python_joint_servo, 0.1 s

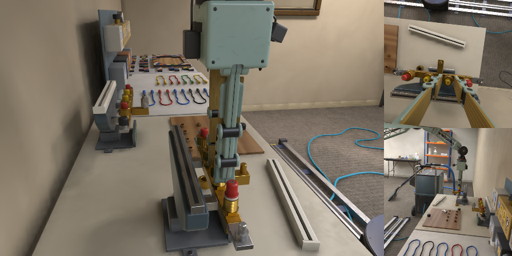R joints -16 62 61 0 58 -163, 1006 274 152, 0 0 -100, 3 100 0, 39. Torso joints 191. Base. Camera 1117 659 379, -15 -91 -39, -99 16 1
arm.servo_j([-0.274, 1.081, 1.058, -0.001, 1.008, -2.839])
arm.gripper.move(0.039)
torso.move(0.191)
base.move(0.000, 0.000, 0.000)

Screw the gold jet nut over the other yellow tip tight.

arm.servo_j([-0.274, 1.081, 1.058, -0.001, 1.008, -2.833])
arm.gripper.move(0.023)
